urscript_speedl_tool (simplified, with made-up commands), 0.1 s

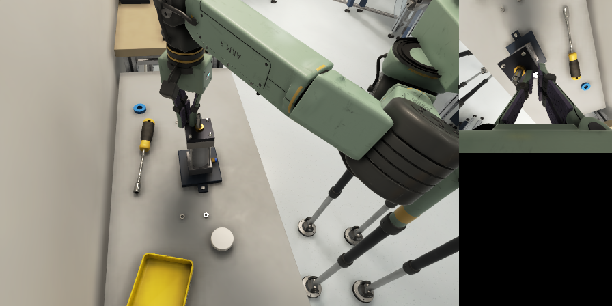R -55 421 430, 0 100 0, -95 0 30, 7. Base. Camera 584, 6 78 62, 100 -8 0

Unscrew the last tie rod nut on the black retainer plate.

speedl(in_tool([-0.005, -0.002, 0.000, 0.08, -0.01, -1.83]), a=5)
rq_move(246)
set_base([0.000, 0.000, 0.00])
